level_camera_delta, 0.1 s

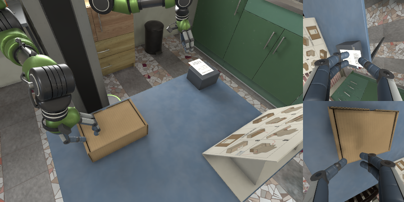R -192 513 282, 35 93 13, 79 -37 49, 30, tips 0 -24 145, 12 23 146, -12 23 146. L 199 494 762, 29 82 -50, -14 55 82, 21, tips 0 20 145, 12 -19 147, -12 -18 147. Base. Camera 640, 2 77 64, 100 -3 0

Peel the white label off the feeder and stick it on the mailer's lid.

R500500500500500500501t500500500i500500500m500500500 L514505538473478506501t500500501i500500500m500500500
